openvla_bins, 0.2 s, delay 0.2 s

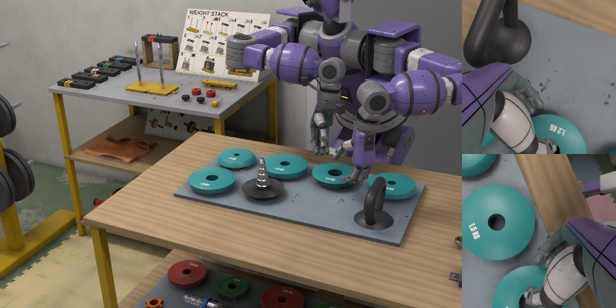R 259 -19 1711, 1 95 -32, -13 32 94, 35, tips 16 25 123, 21 73 125, 4 76 125, -12 78 122. L 298 35 1600, -38 41 83, -31 -90 31, 46, tips 15 -16 124, 21 -77 125, 4 -77 125, -12 -78 122. Base. Camera 831, -4 -90 -43

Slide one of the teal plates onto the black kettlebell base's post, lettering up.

128 130 128 128 128 128 122 128 128 128 128 128 128 128 128 128 128 128 128 128 130 129 128 128 128 123 128 128 128 128 128 128 128 128 128 128 128 128 128 128 128
